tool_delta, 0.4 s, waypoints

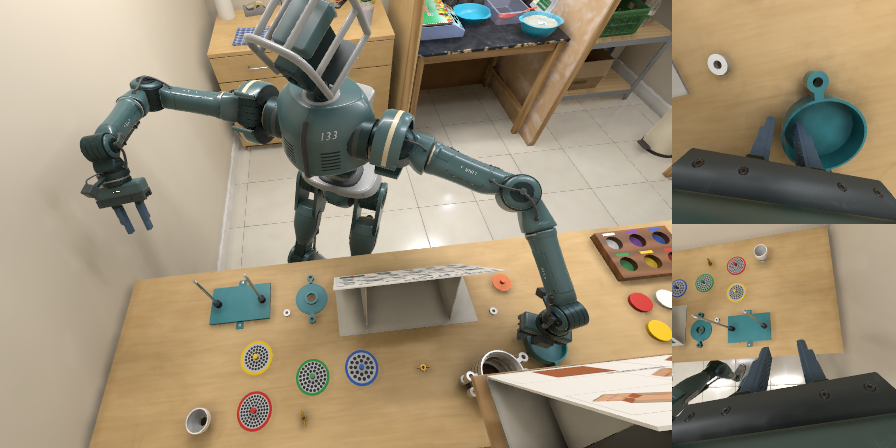R -551 662 459, 11 87 -49, -97 -1 -23, 36. L 493 961 240, 0 100 1, 94 1 -33, 26. Base. Camera 983, -5 83 56, 100 6 0

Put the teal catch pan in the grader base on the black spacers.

R500500500 L500500500500500500474 B500500500
